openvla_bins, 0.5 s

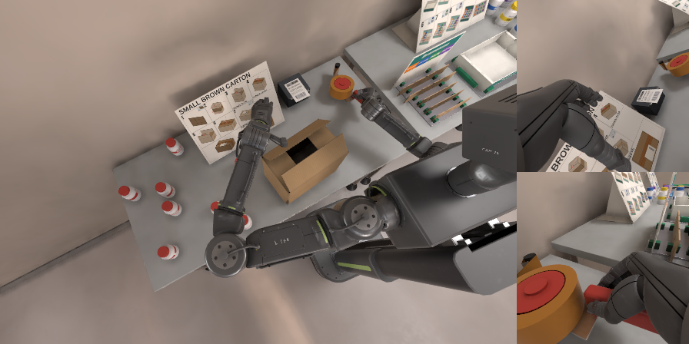R 455 -358 1119, -36 -27 89, 79 -60 14, 16, tips 13 23 104, 15 52 106, 3 51 105, -10 50 102, -23 49 91. L 33 -182 820, 12 -2 99, -10 99 3, 81, tips 13 10 103, 18 -89 104, 4 -89 106, -11 -90 102, -23 -87 86. Base. Camera 1061, -8 -32 -95

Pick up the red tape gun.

123 107 66 132 129 124 2 128 128 128 128 129 128 128 128 128 128 128 128 128 128 128 128 128 128 128 128 128 255 128 128 128 128 128 128 128 128 128 128 128 128 128 128 128 128 128 128
